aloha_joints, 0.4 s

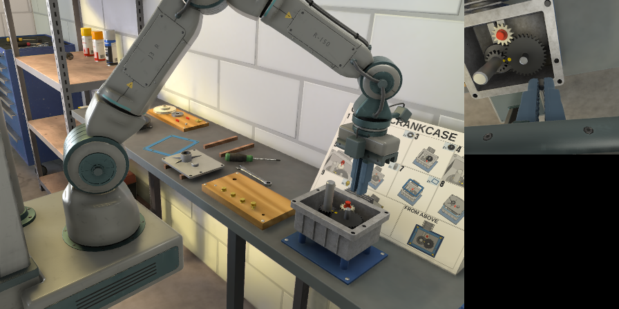R joints 21 30 -26 95 15 59 -44, 461 -335 200, 0 1 -100, -14 -99 -1, 6. Torso joints 554. Base. Camera -213 -694 582, 61 68 -40, 75 -66 2
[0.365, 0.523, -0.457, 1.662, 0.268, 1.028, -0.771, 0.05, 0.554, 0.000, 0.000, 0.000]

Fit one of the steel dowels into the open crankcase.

[0.450, 0.620, -0.400, 1.647, 0.297, 0.938, -0.924, 0.00, 0.554, 0.000, 0.000, 0.000]
